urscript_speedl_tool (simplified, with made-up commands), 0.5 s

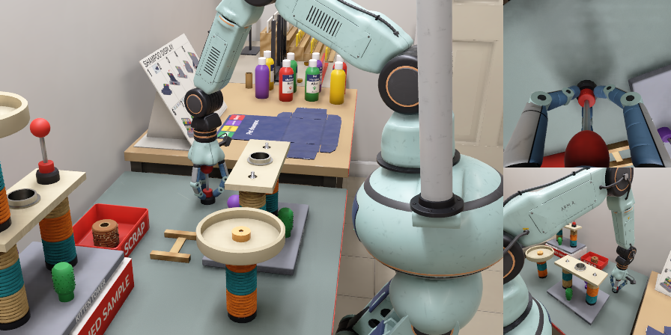R -119 676 1377, 0 100 0, 43 0 -90, 26, tips 0 -21 147, 18 10 146, -18 11 146. Base. Camera 706, 0 40 92, 100 0 0

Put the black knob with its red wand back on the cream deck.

speedl(in_tool([0.000, 0.000, 0.000, 0.00, 0.00, 0.00]), a=5)
rq_move(242)
set_thumb([0.000, 0.007, -0.006])
set_index([-0.010, -0.005, -0.009])
set_middle([0.008, -0.005, -0.008])
set_base([0.000, 0.000, 0.000])
